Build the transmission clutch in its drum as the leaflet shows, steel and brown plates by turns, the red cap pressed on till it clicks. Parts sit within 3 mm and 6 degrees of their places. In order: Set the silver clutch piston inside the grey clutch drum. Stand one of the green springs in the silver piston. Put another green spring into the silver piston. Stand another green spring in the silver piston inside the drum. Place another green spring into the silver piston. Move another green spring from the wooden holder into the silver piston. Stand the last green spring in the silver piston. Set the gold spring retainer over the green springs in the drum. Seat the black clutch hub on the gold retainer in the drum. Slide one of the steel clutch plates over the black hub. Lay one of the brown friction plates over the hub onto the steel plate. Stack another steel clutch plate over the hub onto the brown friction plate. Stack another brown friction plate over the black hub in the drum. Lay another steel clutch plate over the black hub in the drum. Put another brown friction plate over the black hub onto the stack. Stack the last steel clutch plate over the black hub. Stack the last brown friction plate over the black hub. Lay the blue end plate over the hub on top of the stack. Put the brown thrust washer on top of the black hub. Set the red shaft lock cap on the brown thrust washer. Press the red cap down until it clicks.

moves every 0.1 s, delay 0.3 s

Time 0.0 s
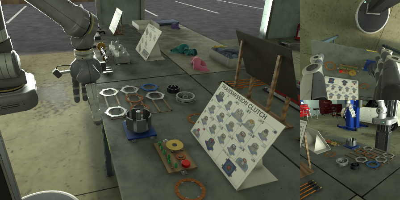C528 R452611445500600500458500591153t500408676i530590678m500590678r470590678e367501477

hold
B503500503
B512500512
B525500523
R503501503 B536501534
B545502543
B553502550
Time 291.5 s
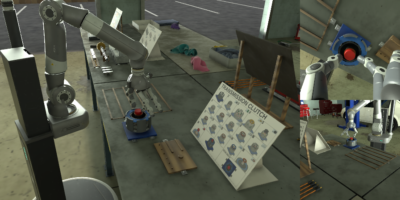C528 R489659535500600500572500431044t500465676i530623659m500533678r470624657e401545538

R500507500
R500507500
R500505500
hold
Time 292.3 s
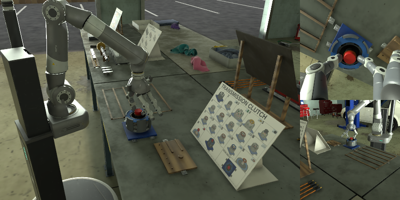C528 R489663535500600500572500431044t500465676i530622659m500533678r470624657e403545539

Rt500505500m500496500
Rt500505500i500503497m500496500
Rt500499500m500496500
Rt500501500m500499500
Rt500504499i500502498m500495499r500499502
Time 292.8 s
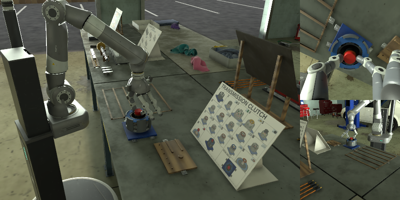C528 R489663535500600500572500431035t500470676i530621660m500528678r470624657e403545539

Rt500509498i500499501m500490497r500496504
Rt500511497i500495504m500486496r500493506
Ri500493506r500493506
Rt500511497i500492506m500486496r500492506
R500499500i500493505r500492506
R500498500r500492506
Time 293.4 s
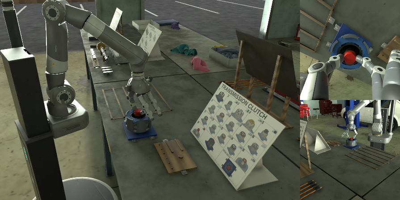C528 R489663535500600500572500431032t500471676i530618663m500526678r470621660e403545539

R500497500t500510497i500499501r500492505
Rr500492505
Rm500485495r500493504
Rr500493504
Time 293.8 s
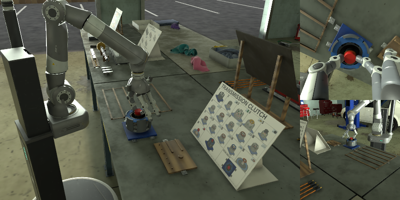C528 R489663535500600500572500431032t500471676i530607671m500526678r470611667e403545539

hold
hold
Rt500505499m500492498r500499500
Rt500501500m500499500r500502499
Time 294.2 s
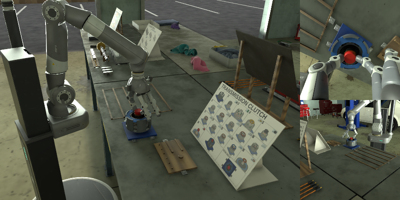C528 R489663535500600500572500431032t500471676i530608670m500527678r470602673e403545539

Rt500499500m500501500
Rt500497500m500503500
Rt500496499m500504499
Rt500493500i500505497m500507500r500507496
Rt500494500i500509494r500514491
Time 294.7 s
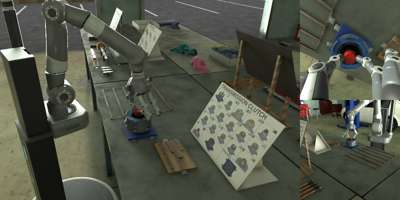C528 R489663535500600500572500431035t500470676i530608670m500528679r470601674e403545539

R500500500t500496500i500511491r500514490
Ri500510492r500512491
Ri500509493r500510492
Rr500507494
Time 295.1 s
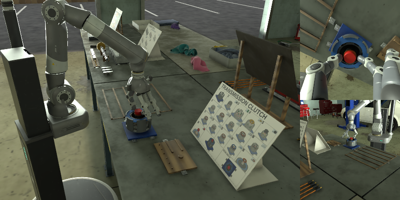C528 R489663535500600500572500431047t500464676i530612667m500534678r470609669e403545539

Ri500502498r500504496
R500495500i500502498
R499486500i500503497
R498478500r500501499
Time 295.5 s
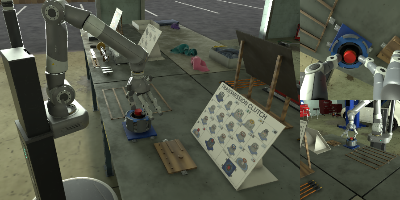C528 R489663535500600500572500431050t500462676i530623659m500535678r470622659e403545539

R496474500
R494471500i500504496
R491468500500500500500
R491470500
